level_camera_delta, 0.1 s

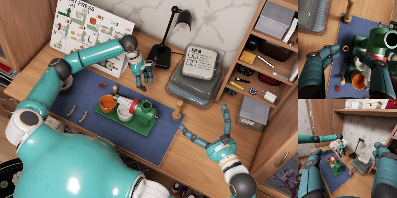R 251 927 528, -37 7 93, 90 -20 38, 126, tips 0 -75 146, 12 74 147, -12 74 147. L 94 1262 885, 37 91 -21, -31 -9 -94, 37, tips 0 27 145, 12 -27 147, -12 -27 147. Base. Camera 1442, 7 84 54, 100 -8 0

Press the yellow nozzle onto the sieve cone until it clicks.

R500500500 L511538501506480529501t500501500i500499500m500500500 B500500500
